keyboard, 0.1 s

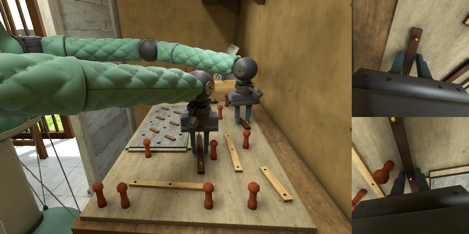R 53 354 589, 0 100 0, -100 0 8, 27. L 249 355 795, 0 100 0, -100 0 -8, 30. Camera 387, -3 37 93, 100 7 0

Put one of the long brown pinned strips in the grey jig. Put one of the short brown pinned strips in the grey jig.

R> x27 L> x30
